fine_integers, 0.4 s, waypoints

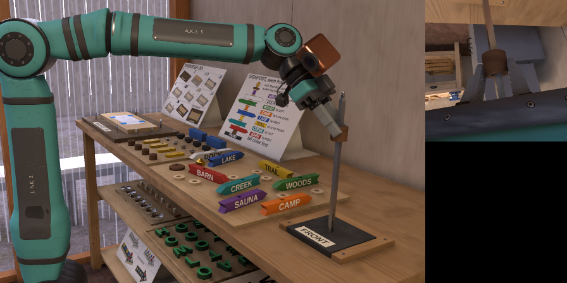R 546 -433 1076, 18 -65 -74, 97 25 1, 32. Camera -241 -982 1288, 61 75 -26, 78 -62 1
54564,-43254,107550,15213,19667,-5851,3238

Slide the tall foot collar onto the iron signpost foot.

54541,-43170,91197,15233,19694,-5839,0
